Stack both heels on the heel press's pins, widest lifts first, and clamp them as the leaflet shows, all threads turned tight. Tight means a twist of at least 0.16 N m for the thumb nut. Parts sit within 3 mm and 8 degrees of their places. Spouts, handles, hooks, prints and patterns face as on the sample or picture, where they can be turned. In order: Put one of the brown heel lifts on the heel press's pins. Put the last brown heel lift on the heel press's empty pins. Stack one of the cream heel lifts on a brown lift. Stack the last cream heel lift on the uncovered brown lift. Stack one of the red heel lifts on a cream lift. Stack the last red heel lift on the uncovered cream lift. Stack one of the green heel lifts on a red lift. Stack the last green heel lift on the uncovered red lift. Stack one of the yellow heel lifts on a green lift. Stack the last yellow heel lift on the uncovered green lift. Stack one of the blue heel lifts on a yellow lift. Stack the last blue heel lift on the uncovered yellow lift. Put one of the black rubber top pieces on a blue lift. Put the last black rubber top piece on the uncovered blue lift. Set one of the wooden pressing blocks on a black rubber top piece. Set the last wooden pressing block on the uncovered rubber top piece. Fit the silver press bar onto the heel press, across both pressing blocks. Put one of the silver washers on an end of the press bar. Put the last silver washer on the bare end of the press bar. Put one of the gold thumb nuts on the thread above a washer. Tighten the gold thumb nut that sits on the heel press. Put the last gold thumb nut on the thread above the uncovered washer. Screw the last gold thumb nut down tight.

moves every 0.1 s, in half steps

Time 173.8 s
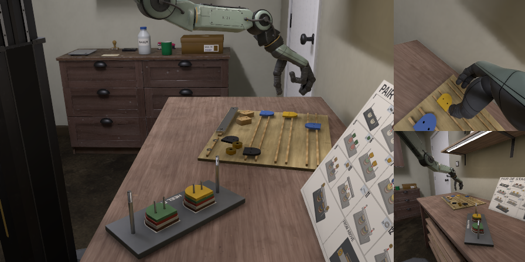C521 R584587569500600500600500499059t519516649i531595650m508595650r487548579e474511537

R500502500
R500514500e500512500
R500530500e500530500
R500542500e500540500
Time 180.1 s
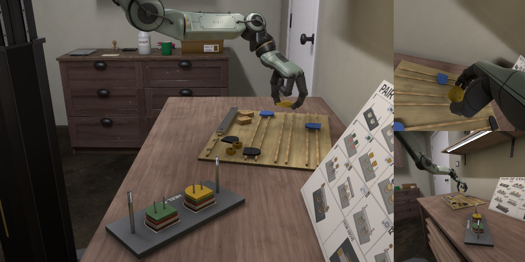C521 R573589537502600499572498430045t519523649i531587650m508587650r487552568e466519531

R476498412498536499500
R474500408500538500500
R473500407499538502500
R473500407497536500500
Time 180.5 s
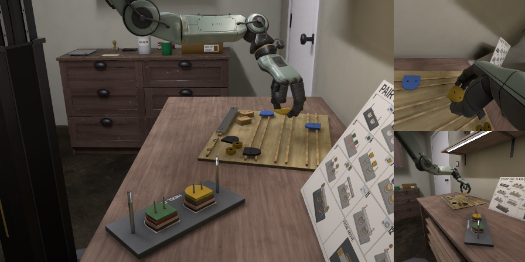C521 R567589517502600499549498413045t519523649i531587650m508587650r487552568e464521525

R473502407498536499500
R470502407498538499500
R468502409498538499500
R468502409500536500500
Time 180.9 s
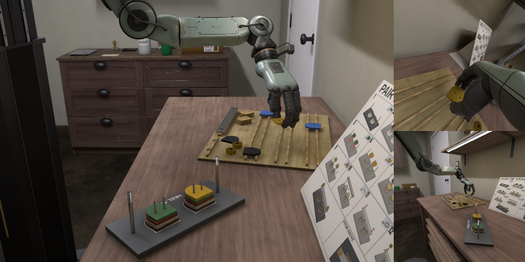C521 R561589496503600498522497402045t519523649i531587650m508587650r487552568e463522519

R468502409500536500500
R467502410498538499500
R464502413498538499500
R465502416498536499500
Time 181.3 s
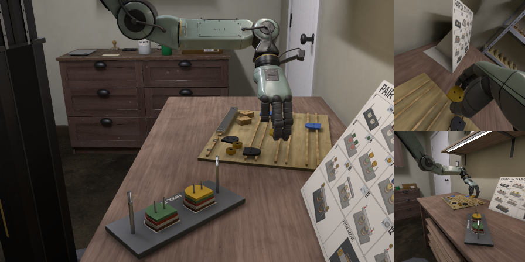C521 R553590476503600497493498400045t519523649i531587650m508587650r487552568e464521512

R465502416500536500500
R465504419500538500500
R462504422498538499500
R461502426498536499500
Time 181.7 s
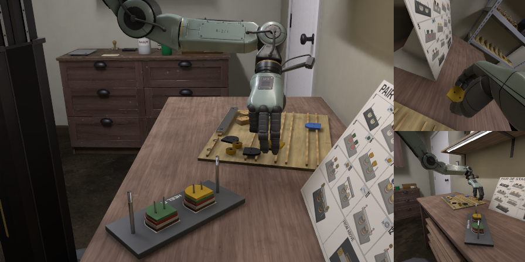C521 R545591457503600497465498406045t519523649i531587650m508587650r487552568e467519504

R461502429500536500500t502511499m499495499
R461502432500536500500
R460500433498538499500
R459502438500538497500
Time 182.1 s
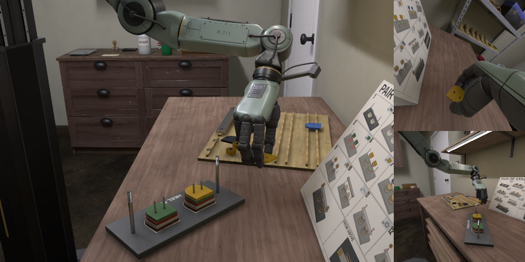C521 R537591442503600496439499420045t520523649i531587650m507587650r487552568e470516496

R459500440501536498500
R458500445500536500500
R458500448498536499500
R458502450501536498500
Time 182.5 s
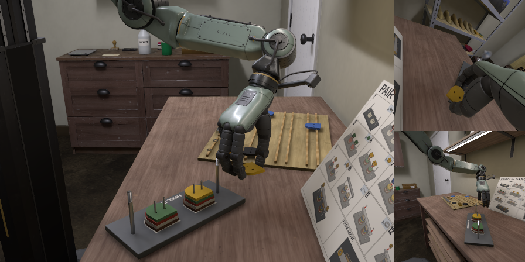C521 R527592429504600495419500441045t520523649i531587650m507586650r487552568e472512487

R459500453501538498500
R456498456501538498500
R455498461501536498500
R457500465500536497500
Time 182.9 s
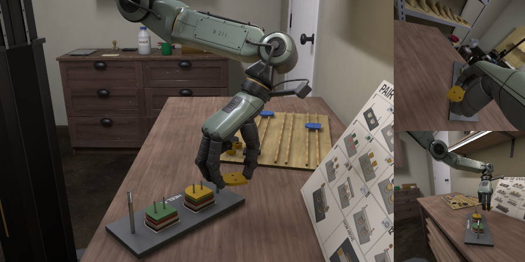C521 R518592419504600495406502466045t520523649i531587650m507586650r487552568e473507478

R455500469501536498500
R456498472501536498500
R456498475501538498500
R453500478501538498500
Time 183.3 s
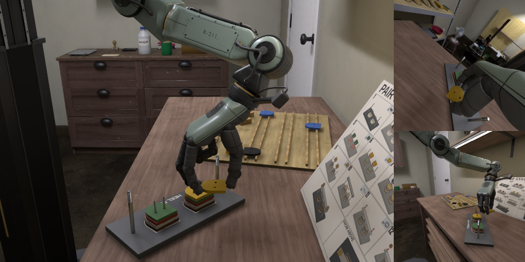C521 R509592413505600494400504491045t520523649i531587650m507586650r487552568e471504469

R453496480501536498500t500511498m500496499
R454496486501536498500
R454498492501536498500
R453498493501536498500
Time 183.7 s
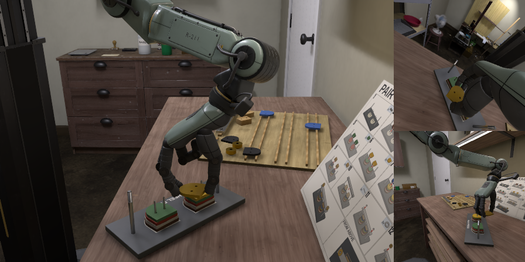C521 R498591409504600494403506523045t519523649i531587650m507587650r487552568e466504464

R452498498501536498500
R453500502501536498500
R458500506503534497500
R461500508503530497500
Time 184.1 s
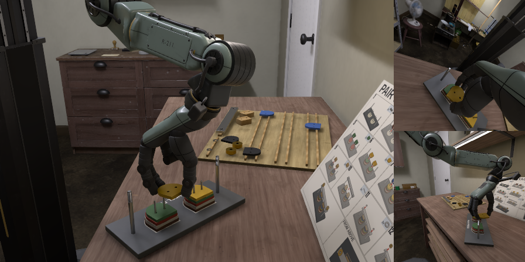C521 R487591409505600494413507549045t519523649i531587650m507587650r487552568e458509462

R468502509501524498500
R476506509500518500500
R488508505500510500500
R495510503
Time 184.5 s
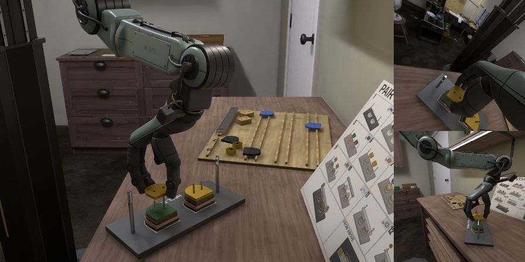C521 R482592411505600494421508561045t519523649i531587650m507587650r487552568e453512463

R499508502
R500504500500500500500
hold
hold
hold
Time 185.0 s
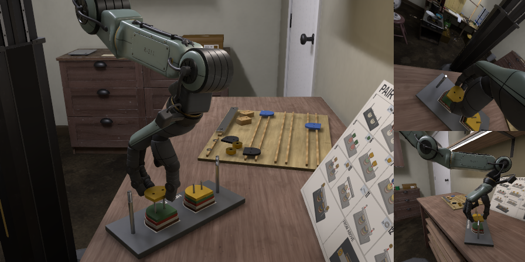C521 R482593411505600494421508561045t519523649i531587650m507587650r487552568e453512463

hold
hold
R499506502
R500512503
R500512503
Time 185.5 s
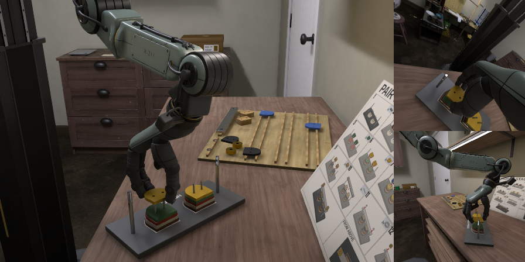C521 R482595411505600494421508561045t519523649i531587650m507587650r487552568e453512462

R502512501
R500520500
R500528500
R500526500
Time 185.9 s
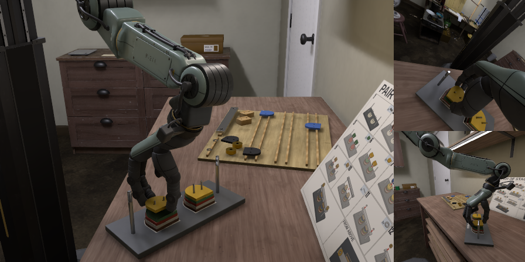C521 R482600411505600494421507561045t519523649i531586650m507587650r487552568e455510461

R500520500
R500512500
hold
hold
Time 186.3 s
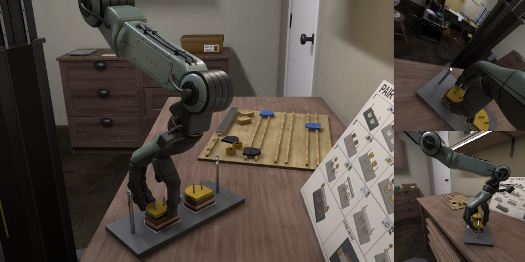C521 R482602411505600494421508561044t519523649i531586650m507587650r487552568e456508459

hold
Rt501508499i500496499m500497499
Rt500503500i500498500m500499500
Rt500499500i500501500m500501500
hold
Rt500499500i500501500m500501500
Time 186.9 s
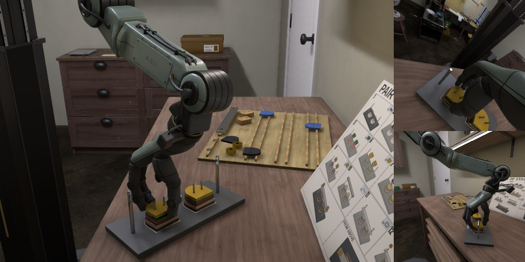C521 R482602411505600494421508561048t519521649i531588650m507588650r487552568e456508459

Ri500501500m500501500
Rt500497500i500503500m500503500
Rt500494500i500508500m500507500r500498503
Rt501495500m500507500r500497507
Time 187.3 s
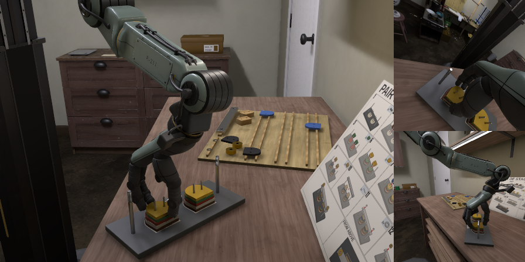C521 R482602411505600494421508561051t519519649i531590650m508590650r487552568e456508459

Rt501498500r500497508
Rr500499507
Rm501501500r500499505
R500498500
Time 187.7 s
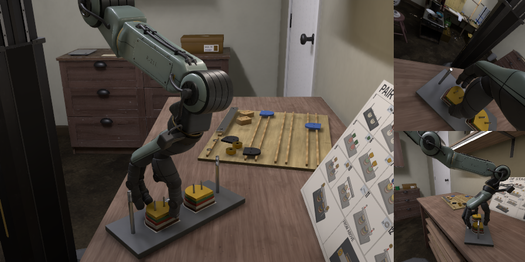C521 R482602411505600494421508561061t519516649i531596650m508596650r487549577e456508459

R500488500r500500502
R500478500500498500500
R500478503500492500500
R502482504499484502500
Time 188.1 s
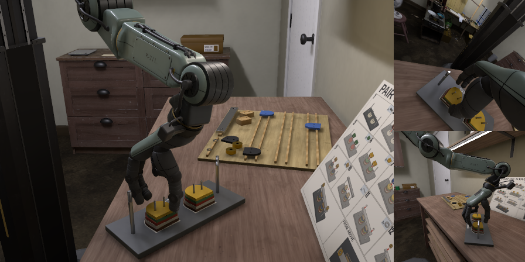C521 R482598411505600494420508559061t520516649i531596650m508596650r487549579e454511462

R507484504497476503500
R514482505497468503500
R520482507499466502500
R523482510500464503500
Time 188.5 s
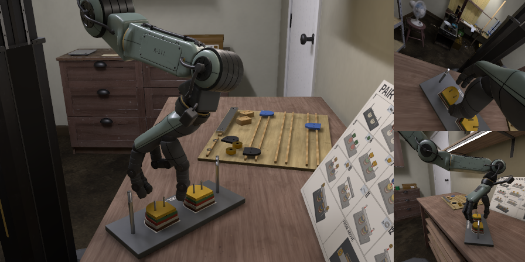C521 R485594412505600494408507540061t520516649i531596650m508596650r487549579e454515468

R529482509499462504500
R532484512497464503500
R535488515497464503500
R538488514497464503500
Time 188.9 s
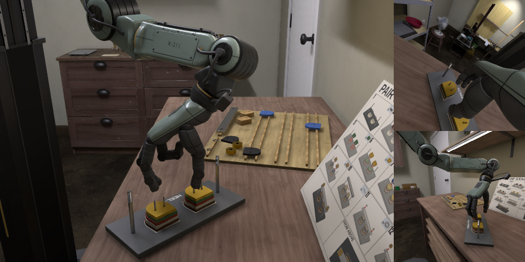C521 R492591415504600494401505511061t520516649i531596650m508596650r487549579e456517474

R542486516499464502500
R544488517499462502500
R547490520499462502500
R548490521499464502500
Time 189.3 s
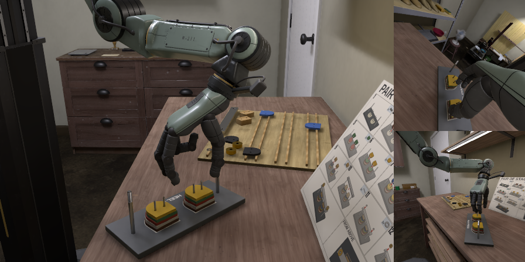C521 R501588419505600494402503482061t520516649i531596650m508596650r487549579e459518480

R551490521497464503500
R554490523497464503500
R557490526499464502500
R558490524499464502500
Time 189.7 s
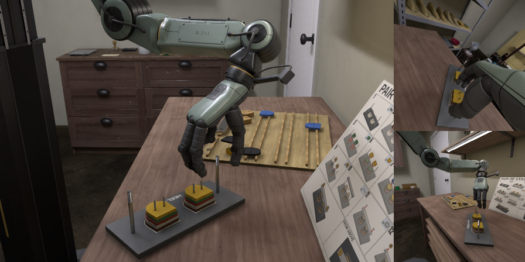C521 R513586424504600494411501455061t520516649i531596650m508596650r487549579e462518486

R560492529499464502500
R562492530499462502500
R562494533499462502500
R563494534502464501500
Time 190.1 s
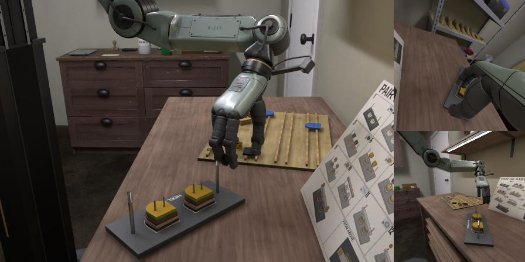C521 R527584431503600494427499431061t520516649i531596650m508596650r487549579e466517491

R565494538502464501500
R568492538499464502500
R566492539499464502500
R567494542500462500500
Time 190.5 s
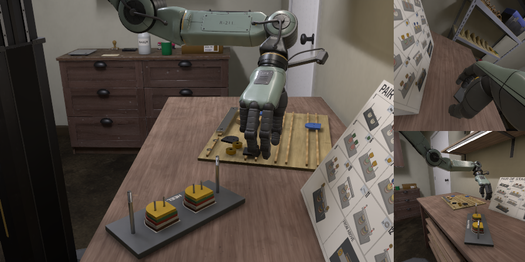C521 R542583439503600495449497414061t520516649i531596650m509596650r487549579e471515496

R567494545500462500500
R565490547500464500500
R564490548500464500500
R563492550499462502500
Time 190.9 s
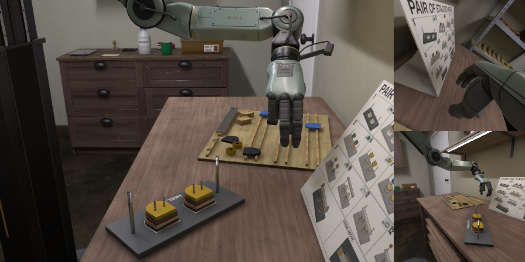C521 R557581450503600496476497403061t520516649i531596650m509596650r487549579e475513500

R560492553499462502500
R560492555500464500500
R559492557502464501500
R553492557502464501500
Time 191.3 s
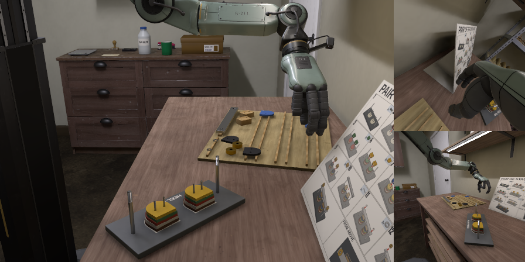C521 R570579462502600496505496400061t520516649i531596650m508596650r487549579e479510505

R552490559501462498500
R548492561500462500500
R547492562502464501500
R543492564502464501500
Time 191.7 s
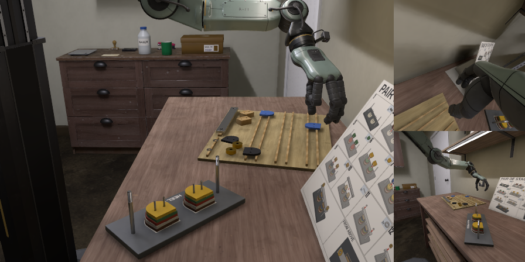C521 R581577476501600497534497406061t520516649i531596650m509596650r487549579e481508510

R540490564500464500500
R537490567501464498500
R533490569503462500500
R529492570502462501500
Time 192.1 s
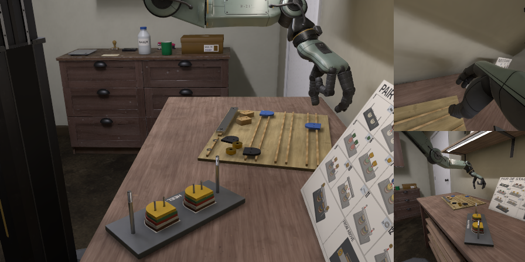C521 R589575492501600498559498419061t520516649i531596650m509596650r487549579e482508514

R526492571500464500500
R525492572502464501500
R519492575502464501500
R515492577503464500500
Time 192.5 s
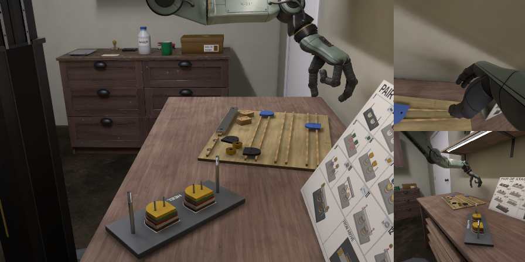C521 R595573508500600498579498439061t520516649i531596650m509596650r487549579e482507518

R511496579503462500500
R508500579502462501500
R504506583502464501500
R501512581503468500500
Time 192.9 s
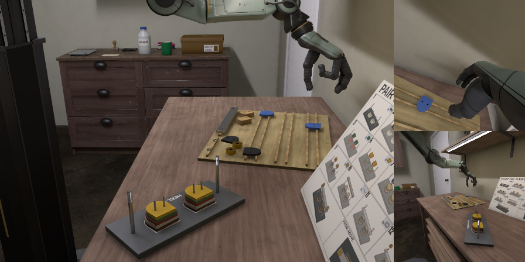C521 R596573526500600499594500465061t520516649i531596650m509596650r487549579e482507523

R499524568503474500500
R496530550501480498500
R498528530501488498500
R498522511
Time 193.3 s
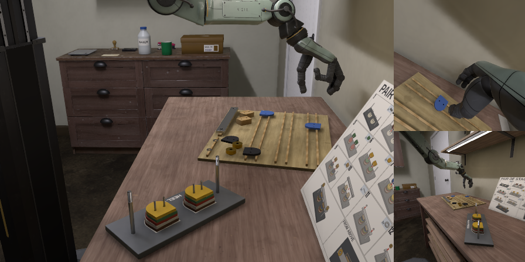C521 R596579538500600499598499480061t520516649i531596650m509596650r487549579e482507526

R500512503502498501500
R500506500
R500502500
hold
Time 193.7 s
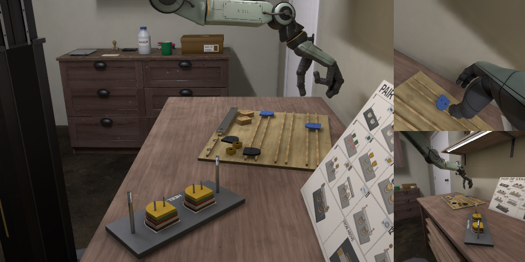C521 R596581539500600500598500481061t520516649i531596650m509596650r487549579e482506526

hold
hold
hold
R501504498
R500516500e498516499
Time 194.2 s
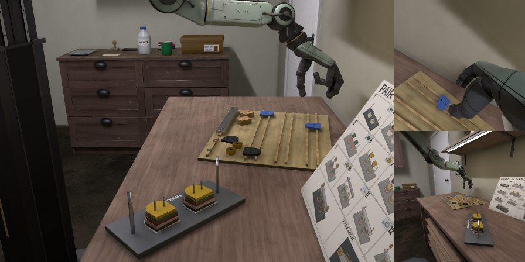C521 R596582539500600500598500481061t520516649i531596650m509596650r487549579e482506526

R500532500e497538500
R500546500e497546500
R503552500e500542500
R500552500e502542501
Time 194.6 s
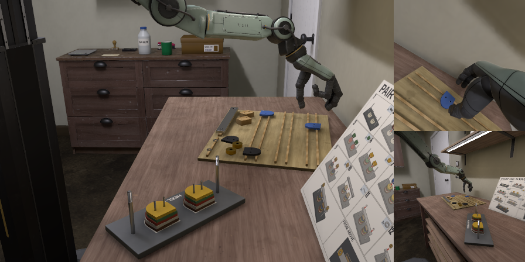C521 R596593539500600500598500481061t520516649i531596650m509596650r487549579e483514526

R498548499e500544500
R500538500e496546499
R500522500e494540500
Re496518499
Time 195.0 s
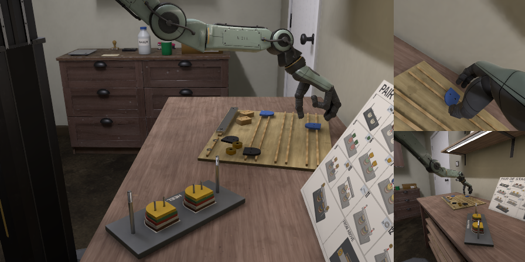C521 R596600539500600500598500481061t520516649i531596650m509596650r487549579e482524526

R500498500
hold
hold
hold
R501512498
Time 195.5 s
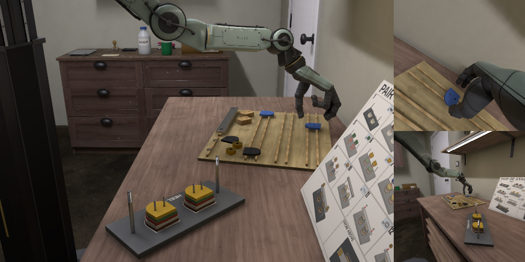C521 R596599539500600500598500481061t520516649i531596650m509596650r487549579e482524526

R501522498
R500528500
R500530500
R500526500
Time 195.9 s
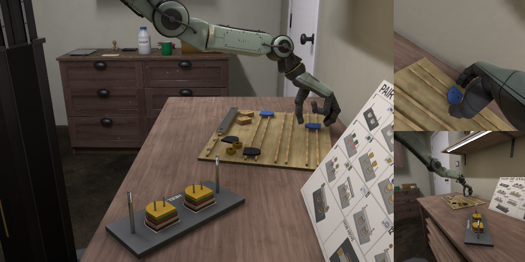C521 R596605539500600500598500481061t520516649i531596650m509596650r487549579e485522526

R500518500
R498510499501500498500
hold
R500500500
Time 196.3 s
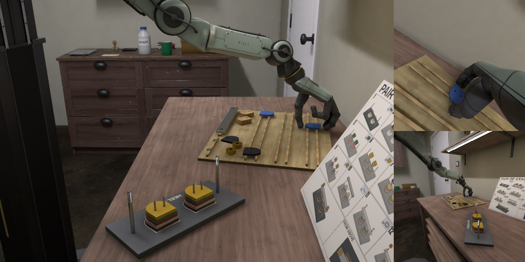C521 R596608538500600500598500481061t520516649i531596650m509596650r487549579e486521526

hold
hold
Rt500502500i499498500m500498500
Rt500505500i499494500m500495500
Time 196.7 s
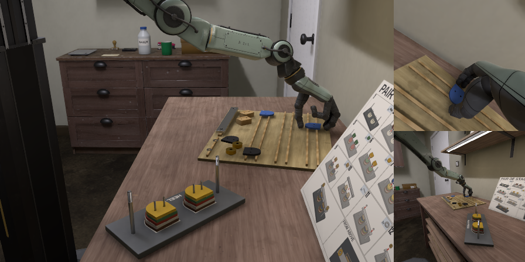C521 R596608539500600500598500481059t520517649i531595650m508595650r487549579e486520526

hold
Rt500505500i500494500m500495500
Rt500504500i500494500m500495500
Rt500504500i500494500m500495500
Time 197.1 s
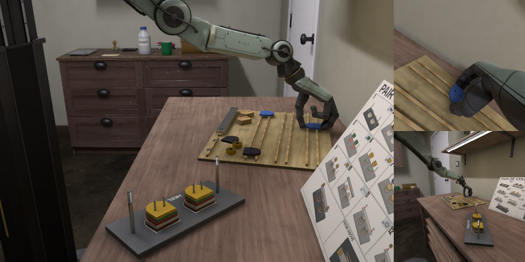C521 R596608539500600500598500481048t519521649i531589651m508589650r487549579e486520526

Rt500499500i500499500m500495500
Ri500500499m500495500
Rm500495500
Rm500498500
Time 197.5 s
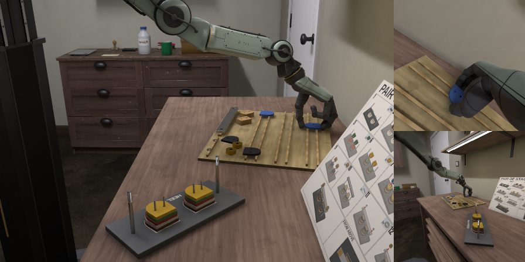C521 R596608539500600500598500481047t519519649i531588650m508584650r487549579e486520526

Rt500506499i500497500
Rt500511499i500495500m500498499r500500497
Rt501513498i500494499m500496498r500500496
hold
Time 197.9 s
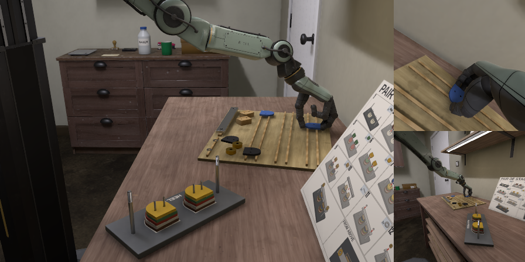C521 R596608539500600500598500481045t519522649i531587650m509584650r487549576e486520526

Ri499493499m499494498r500500497
Rr500500497
Rr500500497
R500498500r500501497
R500488500m500495499r500501497
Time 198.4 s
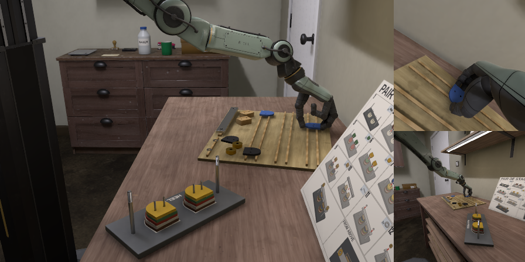C521 R596608539500600500598500481044t519522649i531587650m508584650r487549572e486521526

R498476499
R494468492r500501497
R488464484
R474466472500504500500
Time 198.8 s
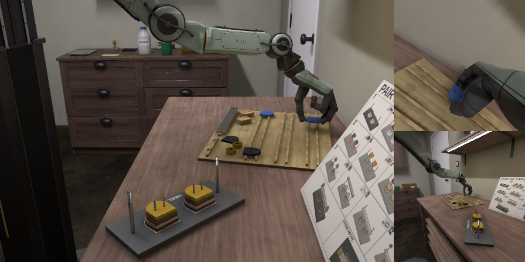C521 R595601537500600500598500481044t519522649i531587650m508584650r487550569e481526525

R463470460500506500500r500501499
R453474448499506502500
R445476438499508502500
R437480432500508500500
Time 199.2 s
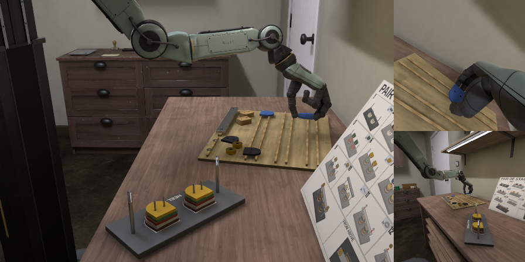C521 R585595526501600500597499476044t519522649i531587650m508584650r487551568e468537520

R433484425500508500500
R430484423500510503500
R431486421500510503500
R431488421499510502500
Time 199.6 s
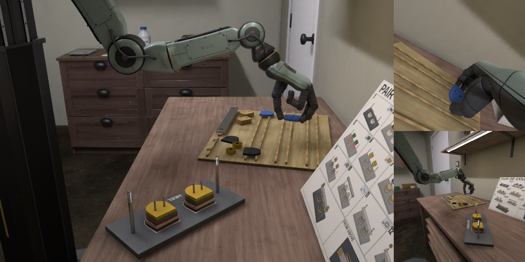C521 R570591509501600501595499469044t519522649i531587650m508584650r487551568e454546514

R431488421499510502500
R431488421499510502500
R431488421499510502500
R431488421500510503500
